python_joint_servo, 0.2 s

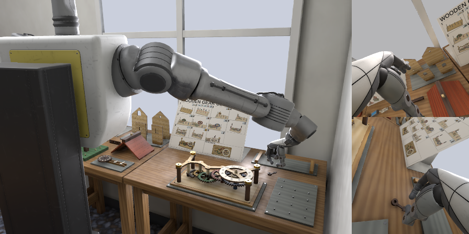R joints 36 59 -39 50 111 -59 -74, 629 -569 37, 0 1 -100, 64 77 0, 6, tips 17 35 122, 18 67 124, 7 47 81, -11 44 72. L joints 79 66 -88 123 47 -66 88, 649 201 301, 0 0 -100, -100 0 0, 104, tips 9 10 133, 25 -112 135, 7 -113 135, -11 -113 131. Torso joints 842. Base. Camera -565 -525 607, 90 32 -29, 33 -94 -2
right.servo_j([0.634, 1.023, -0.688, 0.866, 1.933, -1.034, -1.297])
right.gripper.move(0.006)
right.move_thumb(0.017, 0.035, 0.122)
right.move_index(0.018, 0.067, 0.124)
right.move_middle(0.007, 0.047, 0.081)
right.move_ring(-0.011, 0.044, 0.072)
left.servo_j([1.386, 1.157, -1.537, 2.143, 0.813, -1.145, 1.528])
left.gripper.move(0.104)
left.move_thumb(0.009, 0.010, 0.133)
left.move_index(0.025, -0.112, 0.135)
left.move_middle(0.007, -0.113, 0.135)
left.move_ring(-0.011, -0.113, 0.131)
torso.move(0.842)
base.move(0.000, 0.000, 0.000)

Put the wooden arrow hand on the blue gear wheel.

right.servo_j([0.615, 1.006, -0.690, 0.868, 1.917, -0.993, -1.280])
right.move_thumb(0.017, 0.035, 0.121)
